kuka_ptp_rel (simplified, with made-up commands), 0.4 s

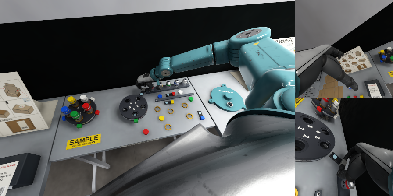R joints 83 56 -111 97 66 -23 19, 497 -252 59, 1 1 -100, 81 59 2, 7, tips 18 31 107, 18 61 108, 6 45 62. L joints 108 57 -49 97 80 -112 33, 446 351 529, 0 0 -100, -100 0 0, 96, tips 15 12 123, 21 -106 124, 4 -106 125. Torso joints 391. Base. Head -31 54. Camera 105 -38 588, 51 -31 -81, -52 -85 0

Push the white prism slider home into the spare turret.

R: PTP_REL {A1 -0.82, A2 0.10, A3 0.78, A4 1.45, A5 -2.20, A6 -0.55, A7 2.34}
R: GRIP(0.0)
